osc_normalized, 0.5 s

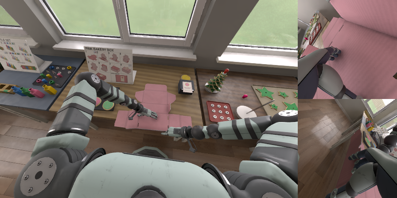R 276 -108 57, 5 14 -99, 9 99 14, 60, tips 13 -10 103, 13 89 104, 5 36 61, -8 33 53. L 406 57 -2, 2 -1 -100, 4 100 -1, 81, tips 13 31 89, 17 -110 90, 3 -111 90, -11 -111 87. Base. Head 7 58. Camera 117 7 739, 53 7 -85, 12 -99 0

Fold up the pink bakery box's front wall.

[0.149, -0.008, 0.015, -0.086, -0.006, 0.518, -0.51, 0.000, 0.000, 0.000, 0.000, 0.000, 0.000, 0.000, 0.000, 0.000, 0.000, 0.000, 0.014, 0.000, 0.000, 0.000, 0.000, 0.000, 0.000, -1.00, 0.000, 0.000, 0.000, 0.000, 0.000, 0.000, 0.000, 0.000, 0.000, 0.000, 0.000, 0.000, 0.000, 0.000, 0.000, 0.000, 0.000]
